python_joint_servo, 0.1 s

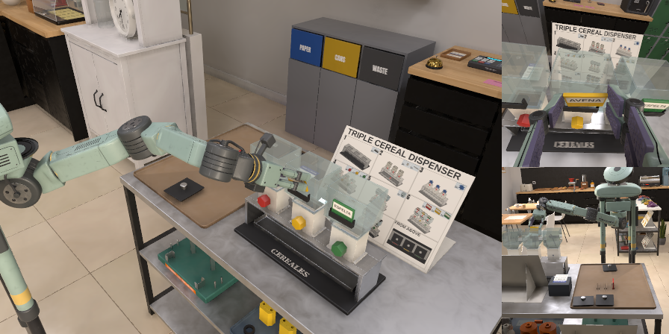R joints 33 110 86 63 134 99 -89, 684 -583 319, 86 -8 -51, -2 -99 12, 59. Torso joints 612. Base. Camera 27 -1121 892, 58 61 -54, 72 -69 0
arm.servo_j([0.576, 1.920, 1.493, 1.091, 2.342, 1.725, -1.546])
arm.gripper.move(0.059)
torso.move(0.612)
base.move(0.000, 0.000, 0.000)

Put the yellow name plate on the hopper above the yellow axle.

arm.servo_j([0.560, 1.914, 1.489, 1.089, 2.340, 1.709, -1.541])
arm.gripper.move(0.050)
